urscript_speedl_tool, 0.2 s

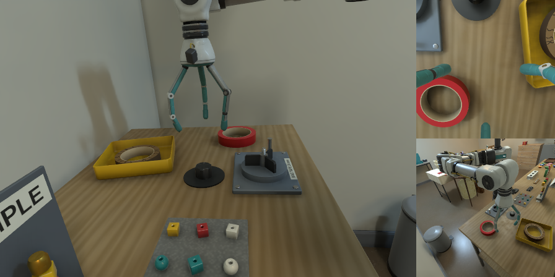R -29 197 610, -1 100 0, -81 -1 59, 114, tips 0 -63 199, 54 31 199, -55 32 199. Base. Camera 270, -3 37 93, 100 8 0

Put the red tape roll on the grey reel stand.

speedl(in_tool([-0.166, -0.101, 0.001, 0.01, -0.01, -0.02]), a=5)
rq_move(88)
set_thumb([0.000, 0.000, 0.000])
set_index([0.000, 0.000, 0.000])
set_middle([0.000, 0.000, 0.000])
set_base([0.000, 0.000, 0.00])
